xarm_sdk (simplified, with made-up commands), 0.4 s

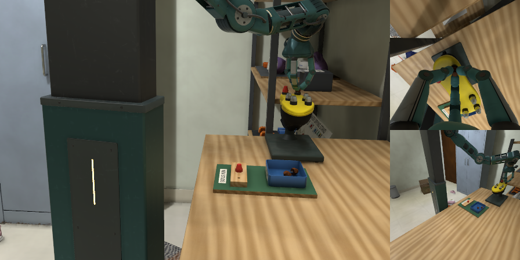R 486 -367 1015, 8 -7 -99, -69 -73 0, 8, tips 0 -13 153, 10 6 152, -10 6 152. Base. Camera -880 -431 1207, 93 28 -25, 29 -96 1
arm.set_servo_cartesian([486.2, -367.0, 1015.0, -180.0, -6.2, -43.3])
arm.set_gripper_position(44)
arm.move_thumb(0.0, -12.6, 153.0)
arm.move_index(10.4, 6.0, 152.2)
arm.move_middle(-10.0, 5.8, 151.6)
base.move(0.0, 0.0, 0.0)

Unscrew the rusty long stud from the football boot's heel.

arm.set_servo_cartesian([485.5, -367.8, 1014.0, -183.4, -5.1, -9.2])
arm.set_gripper_position(0)
arm.move_thumb(0.0, -0.1, 146.8)
arm.move_index(-2.5, -1.9, 144.3)
arm.move_middle(1.4, -2.2, 145.2)
